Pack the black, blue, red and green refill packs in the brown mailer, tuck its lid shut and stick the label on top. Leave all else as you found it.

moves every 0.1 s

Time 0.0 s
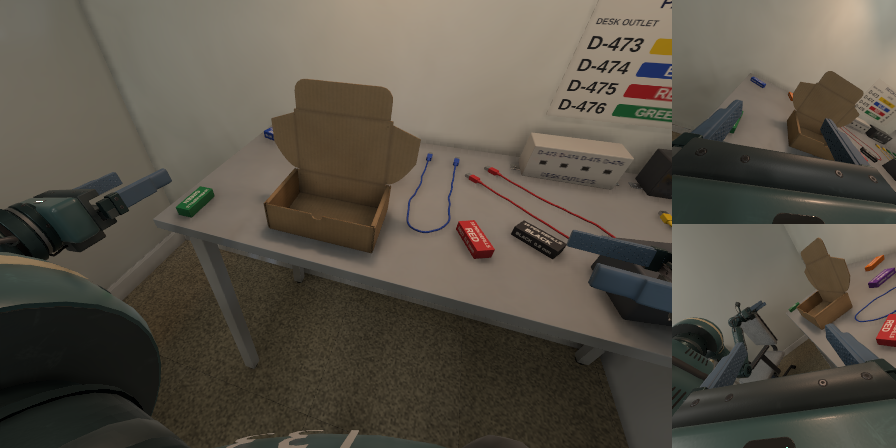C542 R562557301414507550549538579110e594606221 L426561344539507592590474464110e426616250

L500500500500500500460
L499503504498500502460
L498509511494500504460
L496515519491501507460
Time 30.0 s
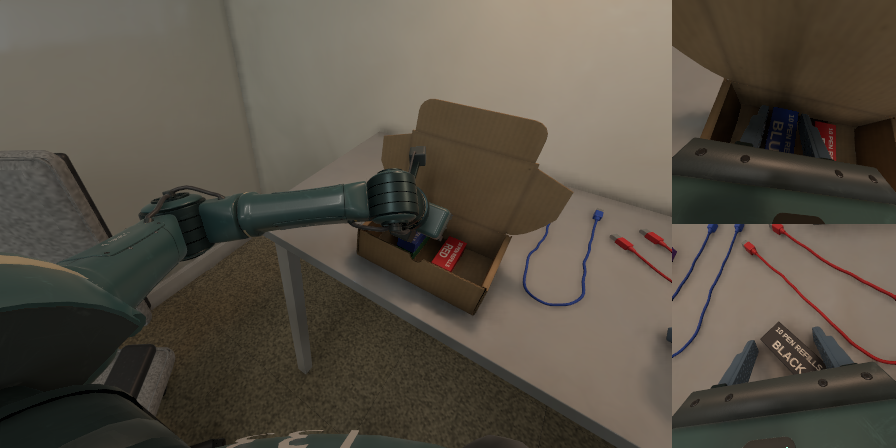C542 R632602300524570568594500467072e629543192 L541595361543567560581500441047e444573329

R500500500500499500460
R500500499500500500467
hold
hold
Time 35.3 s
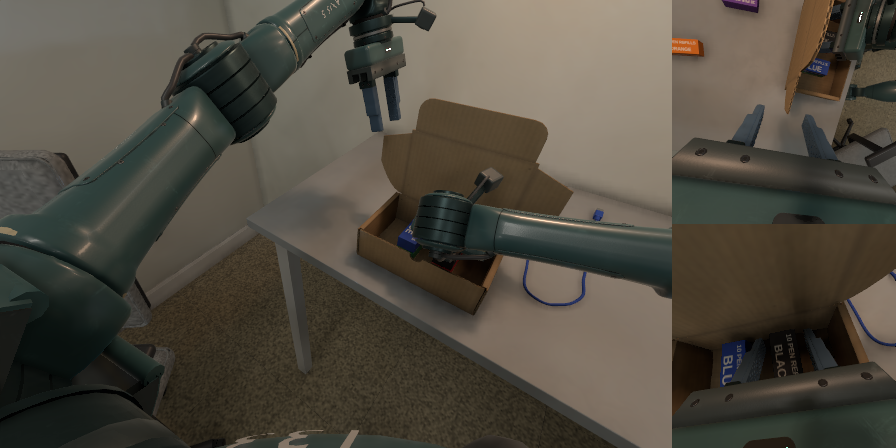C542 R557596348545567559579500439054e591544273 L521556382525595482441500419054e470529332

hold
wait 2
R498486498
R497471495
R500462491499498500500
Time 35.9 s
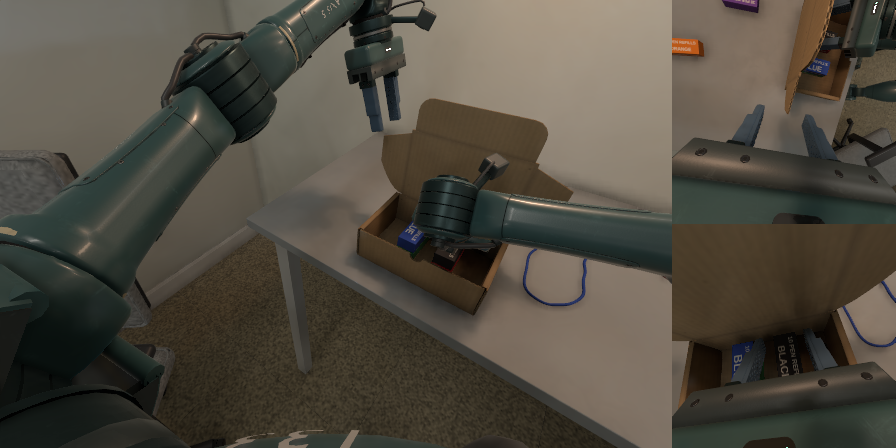C542 R556588346545567559579500439054e591541273 L521556382525595482441500419054e470529332

R505459488498495500500
R512459484496490499500
R518461480494486499500
R521464479494484499500
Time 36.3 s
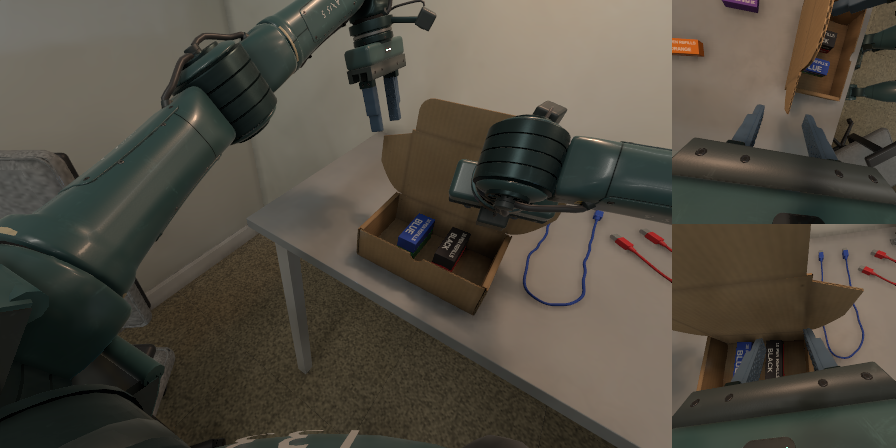C542 R562570339536571561588496453054e601531265 L521556382525595482441500419054e470529332

R520467481494484499500
R518472485494483498500e525485469
R516479490493483498500e520488473
R514484493493482499500
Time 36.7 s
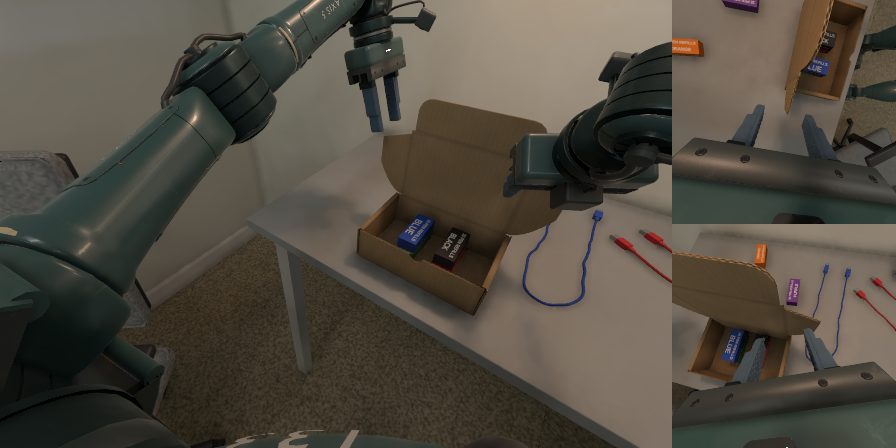C542 R569559333521576562597491478054e612525251 L521556382525595482441500419054e470529332

R512488496493482499500
R510493498493483499500
R509495500493482499500
R508498501493482499500
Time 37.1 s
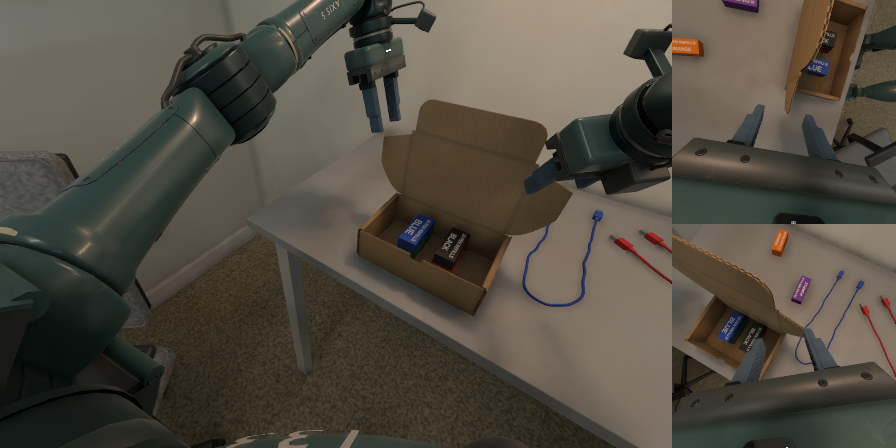C542 R573556332506582558599489506054e617525245 L521556382525595482441500419054e470529332

R507500502493482498500
R506501503493482498500
R507500503493482499500
R507500502493482499500
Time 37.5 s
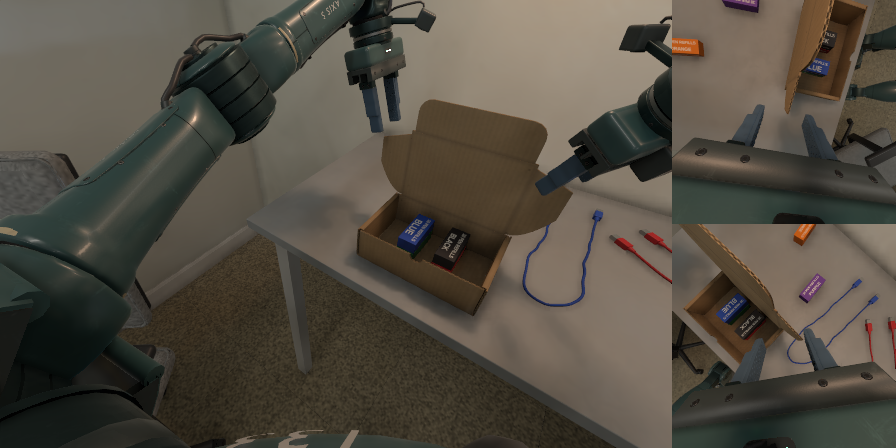C542 R575556333494586550595489530054e618527245 L521556382525595482441500419054e470529332

R507501502493482499500
R506501502493482499500
R507500502494482499500
R507500502494482498500
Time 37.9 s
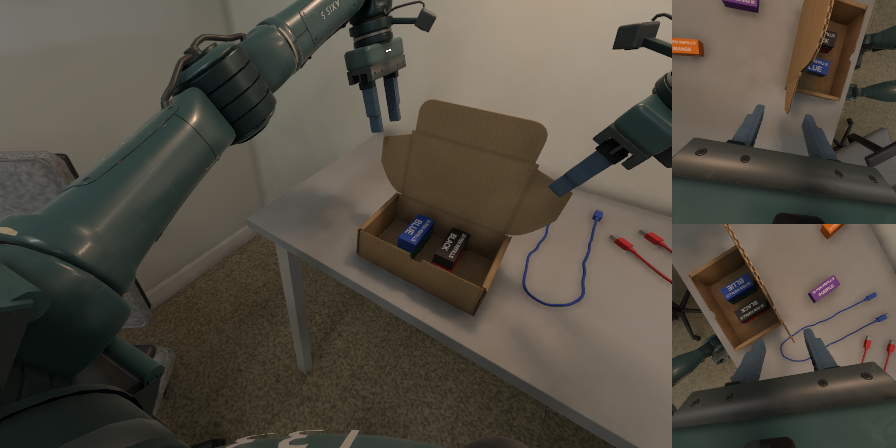C542 R578556334483591538583492555054e616528247 L521556382525595482441500419054e470529332

R507501502493483498500
R507501502493483499500
R507500501494484499500
R506500501496487499500
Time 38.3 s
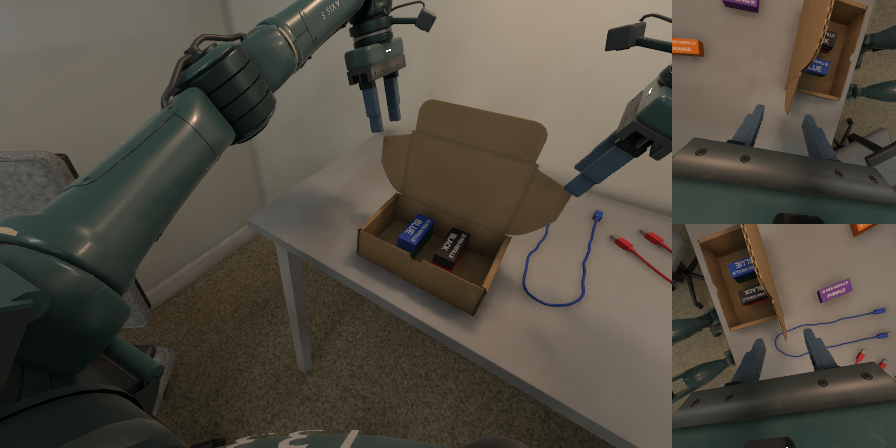C542 R582556334477595523565497576054e612528253 L521556382525595482441500419054e470529332

R503500501497491500500
R502500500498495500500
R501500500
hold
hold
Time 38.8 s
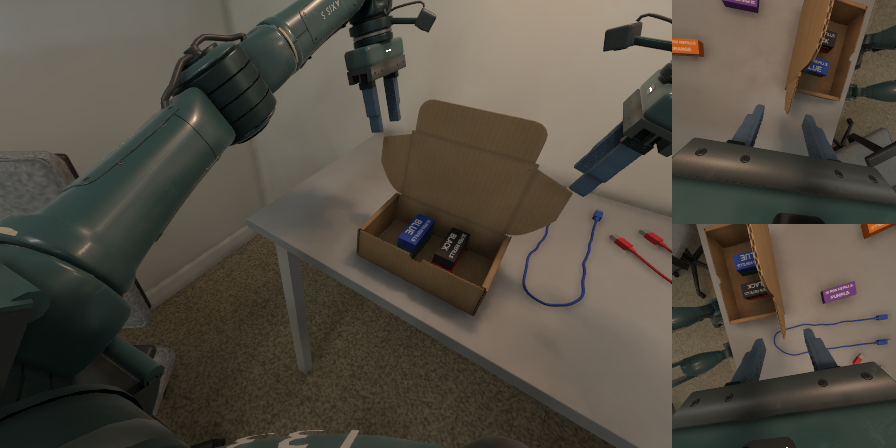C542 R582556334476595519559499580054e611528255 L521556382525595482441500419054e470529332

R498507502500501500472 L501507494500501500472
R495514503 L502514488
R494518504 L503519489
R494517504 L504520493
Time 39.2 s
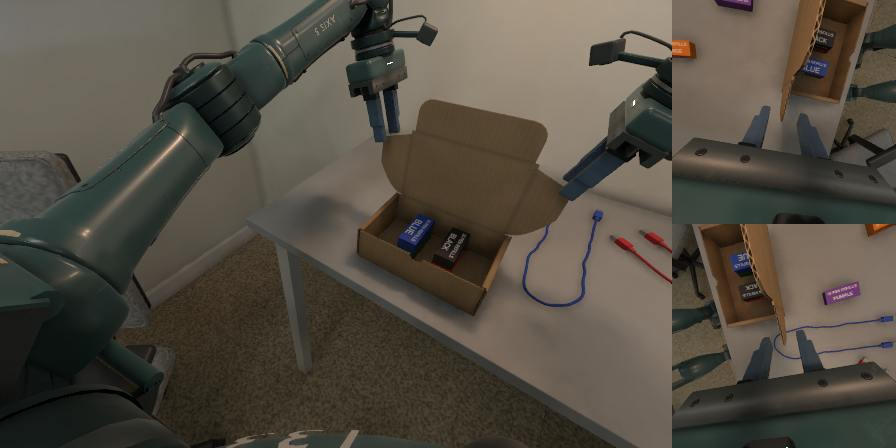C542 R581561336476595519560499580030e611530255 L521561379525595482440501420034e464535334

R495516503 L505519495
R495514502 L504516496
R497508502 L502509498
R499503501
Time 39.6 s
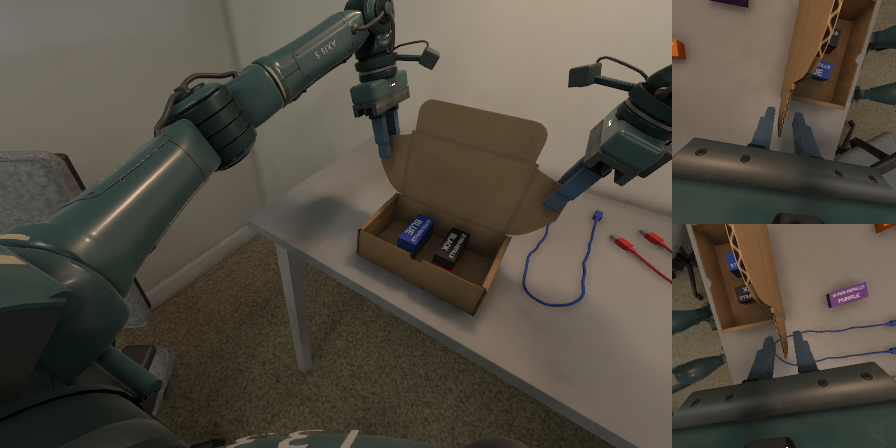C542 R579566337476595520560499580026e610533256 L523568377525595482440501420026e462539334

L500500500
hold
R500500500499500500474 L500500500500501499474
hold
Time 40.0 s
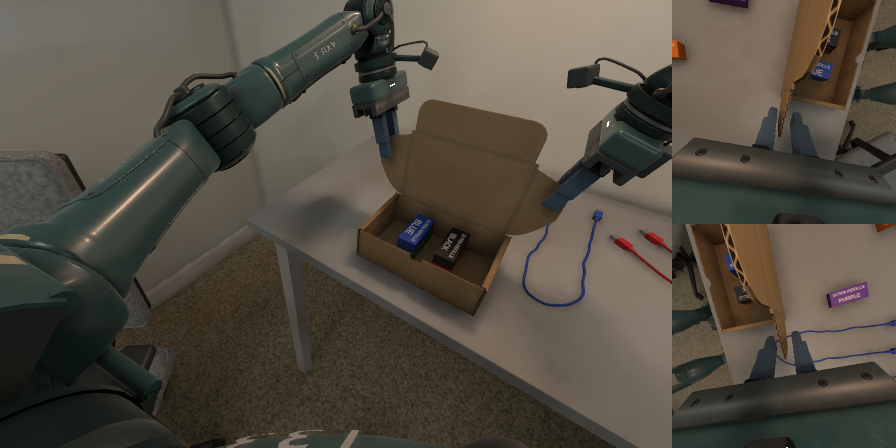C542 R579567337476595519560500580018e610533256 L523568377525595482440501420015e462539334

R500500500500500500500 L500500500500500500500
hold
hold
hold
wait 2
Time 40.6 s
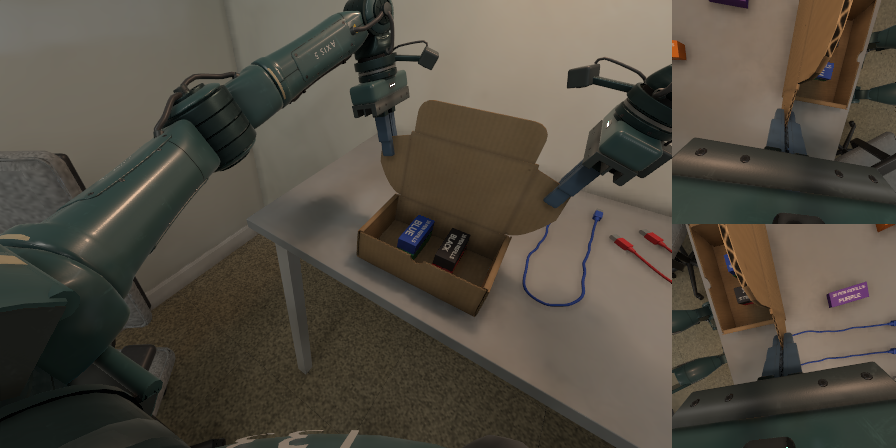C542 R579567337476595519560499580002e610533256 L523568377525595482440501420002e462539334

R499500499500505500500 L499500498500495500500
R498500498500510500500 L499500497500490500500
R496500497500514500500 L498500496499486500500
R496500497500517500500 L498500495499484501500
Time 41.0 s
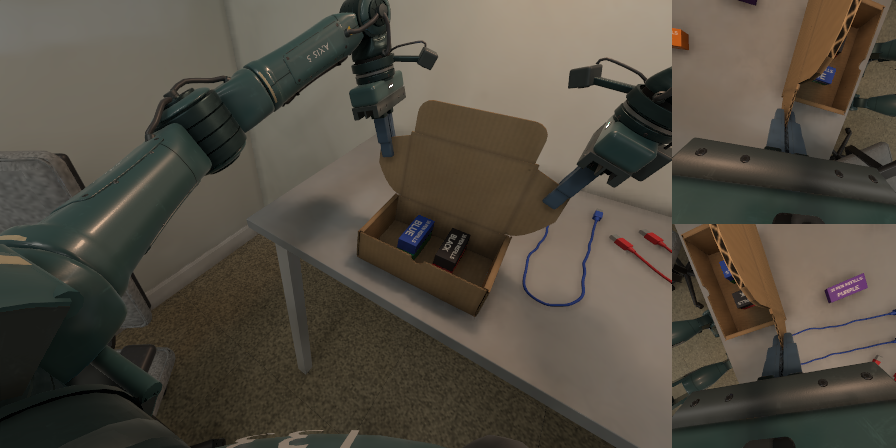C542 R578567336478595522570500571002e611532255 L523568376527595485451501413002e457541335

R495500497500518500500 L498500494499482500500
R495499497501519500500 L499500494500481500500
R494500497501519500500 L499500493500481500500
R494499498501519500500 L499501493500481500500
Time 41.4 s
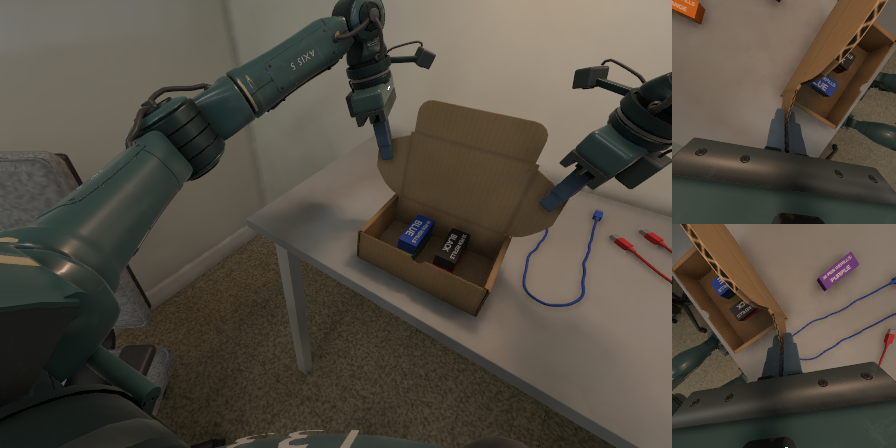C542 R576567334485595527587500550002e613531253 L522568374531595494476501403002e450544335

R493499498501519499500 L500501493500481500500
R493499499501519499500 L500501493500481500500
R493500499502518499500e498491500 L500501493500482500500
R493500499502518499500 L501501493500482499500
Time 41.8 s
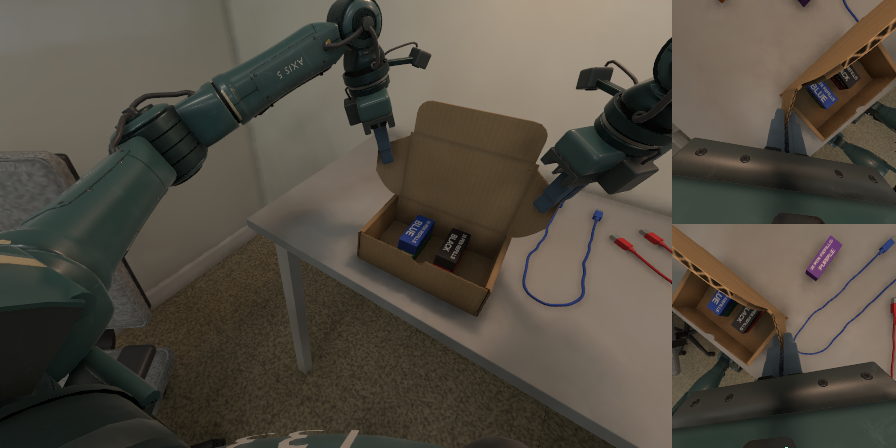C542 R574567333494595531597499523002e613528252 L521568372532595504504502400002e444545335

R492499500502519499500 L501501492500481499500
R492500500502519499500 L502501492500481499500
R492500500503518499500 L502501492500482499500
R492500500504518499500 L502502492500482498500
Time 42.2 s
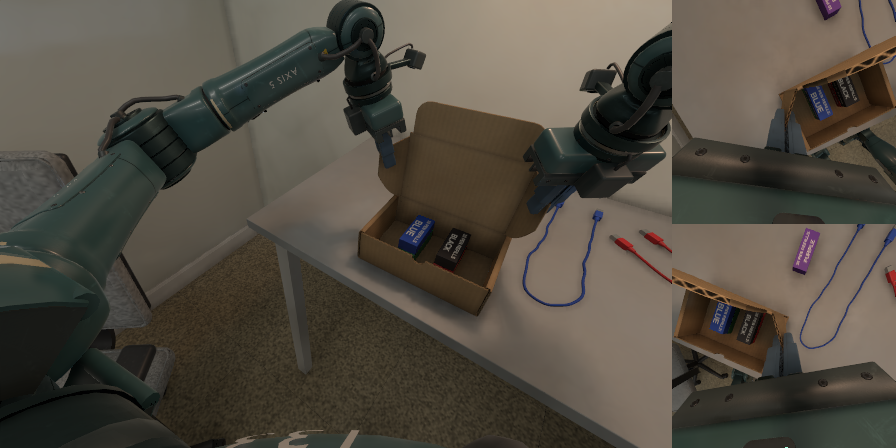C542 R571567333504594534600498495002e611526253 L521568369532594514532503405002e441546335

R492500501504518498500 L503502492501482497500
R492500501505518498500 L503502492501482497500
R491501501506517498500 L503503493501483496500
R491502502507517498500 L503503493502483496500
